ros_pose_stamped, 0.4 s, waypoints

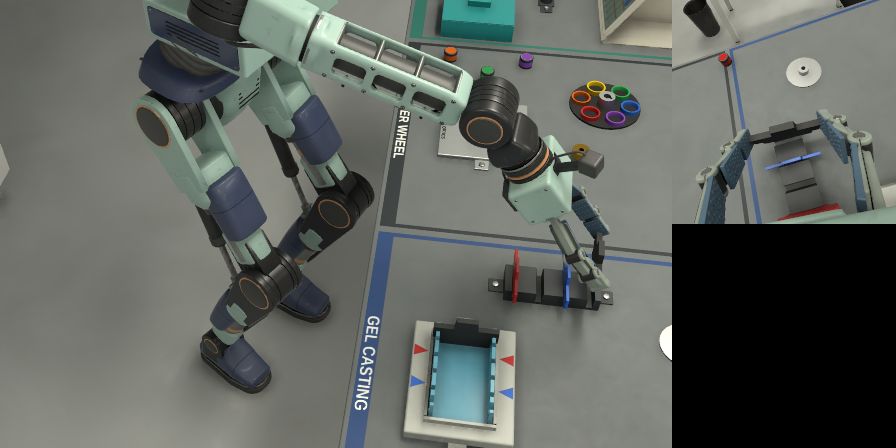R 732 -126 902, 57 24 -79, 40 -92 0, 87. Base. Camera 914 -1009 1850, -39 56 -73, 82 57 0
pose: {position: {x: 0.7315, y: -0.1259, z: 0.9018}, orientation: {x: -0.926, y: -0.192, z: -0.319, w: 0.065}}
gripper: {position: 0.0869}
base: {forward: 0.0000, left: 0.0000, turn_left: 0.000}

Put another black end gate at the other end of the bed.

pose: {position: {x: 0.7195, y: -0.2039, z: 0.9101}, orientation: {x: -0.946, y: 0.013, z: -0.323, w: -0.004}}
gripper: {position: 0.0812}
